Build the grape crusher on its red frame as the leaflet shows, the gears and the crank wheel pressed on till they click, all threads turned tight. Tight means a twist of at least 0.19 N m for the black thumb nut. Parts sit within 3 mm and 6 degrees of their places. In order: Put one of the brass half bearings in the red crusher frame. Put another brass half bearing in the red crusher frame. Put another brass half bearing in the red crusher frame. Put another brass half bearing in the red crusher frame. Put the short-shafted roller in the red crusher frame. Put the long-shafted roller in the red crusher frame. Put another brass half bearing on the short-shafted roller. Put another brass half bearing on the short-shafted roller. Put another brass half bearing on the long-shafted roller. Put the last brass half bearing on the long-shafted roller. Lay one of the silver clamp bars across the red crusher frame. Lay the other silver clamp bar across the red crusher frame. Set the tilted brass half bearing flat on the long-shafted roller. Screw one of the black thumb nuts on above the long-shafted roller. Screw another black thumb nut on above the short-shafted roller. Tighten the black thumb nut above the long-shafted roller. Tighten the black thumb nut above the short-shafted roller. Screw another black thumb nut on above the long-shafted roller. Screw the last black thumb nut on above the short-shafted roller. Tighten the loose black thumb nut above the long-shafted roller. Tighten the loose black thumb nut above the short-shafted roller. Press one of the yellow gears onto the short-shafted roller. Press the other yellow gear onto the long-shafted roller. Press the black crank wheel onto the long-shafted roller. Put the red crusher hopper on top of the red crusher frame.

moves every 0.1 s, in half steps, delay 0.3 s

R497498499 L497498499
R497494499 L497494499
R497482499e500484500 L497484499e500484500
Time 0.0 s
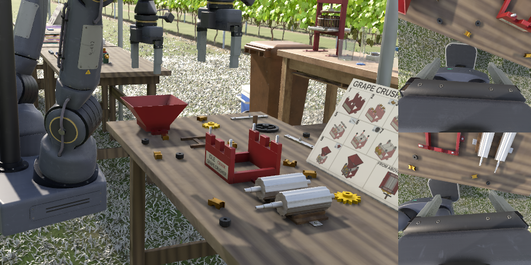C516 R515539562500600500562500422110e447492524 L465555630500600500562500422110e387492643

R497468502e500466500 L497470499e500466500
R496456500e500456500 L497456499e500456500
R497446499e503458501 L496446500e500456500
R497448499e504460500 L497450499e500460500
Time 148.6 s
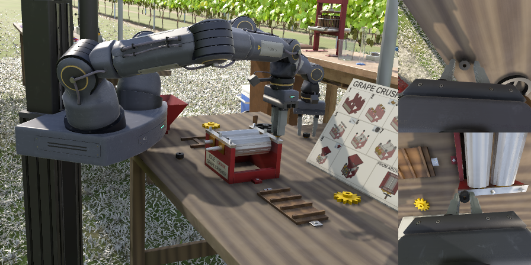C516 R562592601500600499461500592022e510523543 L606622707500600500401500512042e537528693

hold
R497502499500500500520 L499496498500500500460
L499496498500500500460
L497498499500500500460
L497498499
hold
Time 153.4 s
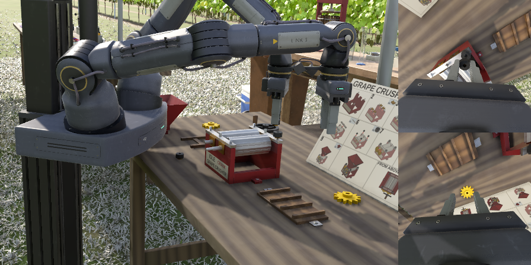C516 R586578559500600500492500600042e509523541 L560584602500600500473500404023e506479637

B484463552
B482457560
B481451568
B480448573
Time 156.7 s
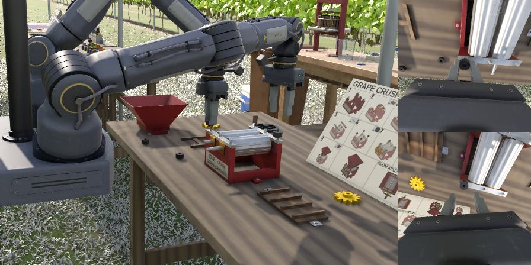C516 R563578602500600500432500573042e515523540 L514591617500600500539500408023e454481612

hold
L497502499
hold
hold
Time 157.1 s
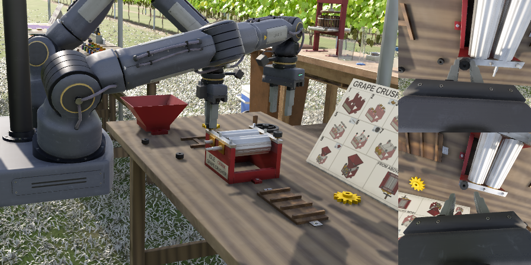C516 R563577602500600500432500573042e515523540 L514593618500600500539500408023e455482612

R496512493
R494526490
R494548490
R496564493
R497556495
R496536498
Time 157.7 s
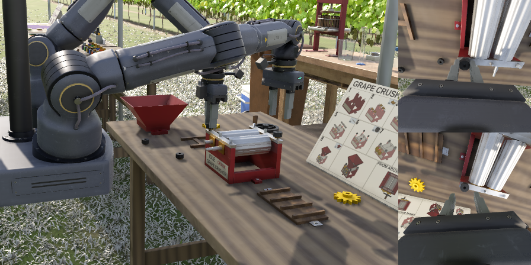C516 R562580601500600500432500573042e515524538 L514593618500600500539500408023e456482612

R497516499
hold
hold
hold
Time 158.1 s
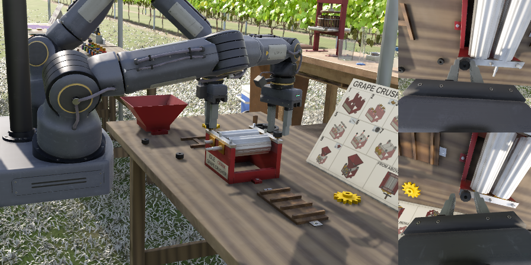C516 R562592600500600500432500573042e517528536 L514593618500600500539500408023e455482612

R497500502500510500460 L497502499500548500500
R498500504500526500460 L497502499500598500500
R498500504500562500460 L497504499500618500500
R498498501500598500500e499506506 L497504499500616500500
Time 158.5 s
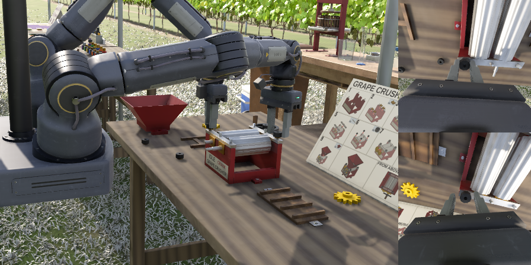C516 R562593600500600500432500574042e517529536 L514593618500600500535500406023e455482612

R497498499500614500469 L497504499500616500500
R497498499500616500500 L497504499500616500500
R497498499500616500500 L497504499500616500500
R497498499500616500500 L497504499500616500500
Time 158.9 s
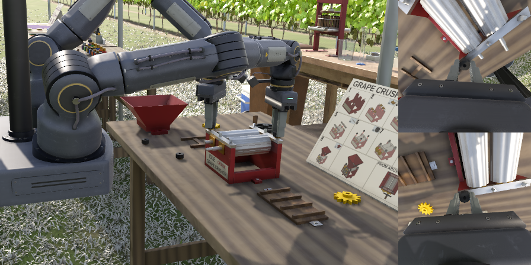C516 R562593601500600500481500598022e517529537 L514593618500600500452500412023e455483620

R497498499500618500500e499500506 L498504501500618500500
R497498499500620500500 L498504501500620500500
R498498501500620500500 L498504501500620500500
R498498501500620500500 L500504500500620500500
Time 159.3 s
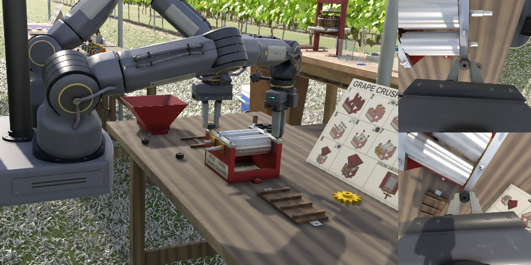C516 R562593601500600500563500577022e516527537 L514593618500600500402500480023e454485629

R498498501500618500500e498500504 L500504500498616501500
R498498501499618498500 L500504500498608501500
R498498501499618498500 L500502500500572500500
R498498501500616500500
